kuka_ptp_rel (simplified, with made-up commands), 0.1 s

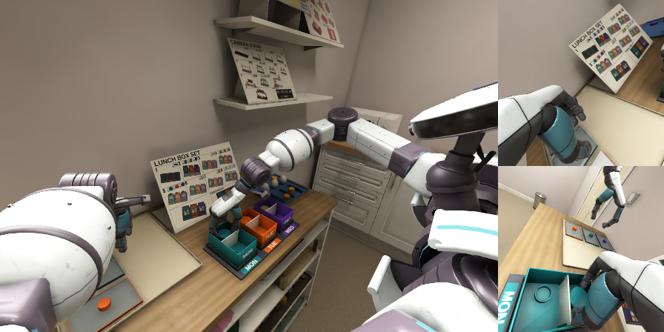R joints 130 28 -112 110 78 -37 26, 656 109 68, 0 -2 -100, 45 89 -2, 28, tips 22 24 153, 22 91 155, 9 55 81. L joints 136 72 -109 102 90 -50 7, 754 410 156, 0 0 -100, -92 39 0, 43, tips 22 -26 153, 34 -90 155, 9 -90 154. Torso joints 418. Base. Camera 178 552 628, 60 -69 -41, -73 -68 7

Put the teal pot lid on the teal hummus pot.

R: PTP_REL {A1 0.04, A2 0.02, A3 0.04, A4 0.07, A5 -0.01, A6 -0.05, A7 0.06}
R: GRIP(37.1)
L: GRIP(44.1)
